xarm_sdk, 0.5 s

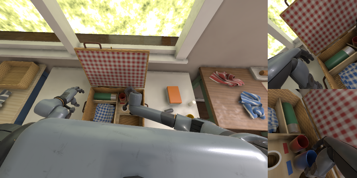R 425 65 864, 12 -16 -98, 80 61 -1, 32, tips 17 13 123, 26 78 125, 6 45 64, -14 43 56. L 323 393 980, 10 0 -99, -99 -5 -10, 76, tips 17 -1 123, 28 -92 125, 6 -93 124, -17 -93 121. Base. Head 6 63. Camera 113 7 1600, 45 5 -89, 10 -99 0
right.set_servo_cartesian([424.9, 64.6, 863.5, -179.6, 11.6, 127.3])
right.set_gripper_position(286)
right.move_thumb(17.4, 12.8, 123.3)
right.move_index(26.4, 78.5, 125.0)
right.move_middle(5.6, 44.7, 63.7)
right.move_ring(-13.6, 42.8, 56.0)
left.set_servo_cartesian([322.8, 393.4, 979.6, -174.2, -0.3, -87.3])
left.set_gripper_position(670)
left.move_thumb(16.6, -0.5, 123.4)
left.move_index(27.7, -92.4, 124.7)
left.move_middle(5.6, -93.0, 124.5)
left.move_ring(-16.7, -93.1, 120.7)
base.move(0.0, 0.0, 0.0)
head.move(5.8, 62.9)

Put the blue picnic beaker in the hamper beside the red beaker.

right.set_servo_cartesian([424.4, 65.0, 850.6, -179.7, 11.6, 127.4])
right.set_gripper_position(149)
right.move_thumb(19.5, 25.6, 121.8)
right.move_index(25.4, 66.6, 123.8)
right.move_middle(5.6, 44.8, 63.7)
right.move_ring(-13.4, 42.4, 56.3)
left.set_servo_cartesian([322.8, 393.3, 979.6, -174.2, -0.3, -87.3])
left.set_gripper_position(671)
left.move_thumb(16.6, -0.8, 123.5)
left.move_index(28.1, -92.1, 124.8)
left.move_middle(5.6, -92.8, 124.4)
left.move_ring(-17.0, -93.7, 120.7)
